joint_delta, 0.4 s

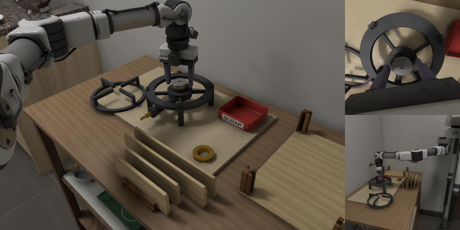R joints -56 85 91 72 -86 -88 143, 824 215 869, 0 0 -100, 37 -93 0, 66. Torso joints 662. Base. Camera 242 -353 1329, 56 59 -59, 70 -71 -5

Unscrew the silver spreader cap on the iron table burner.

R500500499500500500500448 B500500500
